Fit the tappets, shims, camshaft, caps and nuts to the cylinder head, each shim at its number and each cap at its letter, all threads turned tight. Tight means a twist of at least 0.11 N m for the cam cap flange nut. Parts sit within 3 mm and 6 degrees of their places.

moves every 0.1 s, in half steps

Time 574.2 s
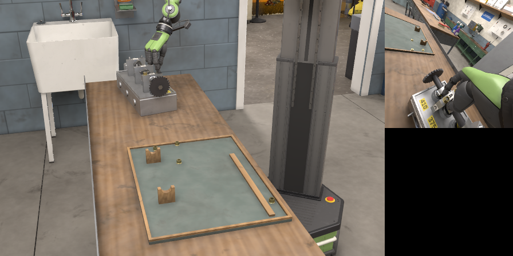C526 R463635669499600499439498420000t504536624i527556625m507545569r489542562e487528731

Rt507509499i495491498
Rt508505500i496494499
hold
Rt508504499
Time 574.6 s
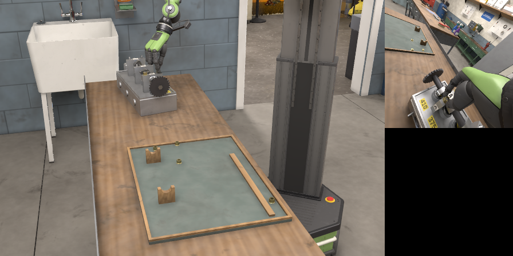C526 R463635669499600499440498420000t507538624i524554626m507545569r489542562e487528731

Rt508505498i497495497
Rt509505498i496495497
Rt509506498i496495497
R502500501t509507498i496494498
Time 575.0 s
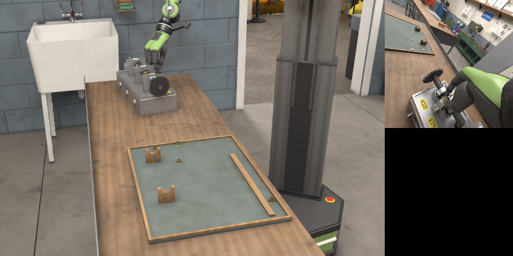C526 R463635669499600499440498420000t509536624i521556625m507545569r489542562e487528731

Ri497493497
Rt507508497
Rt504499500i498500500
Rt503496500i499503500
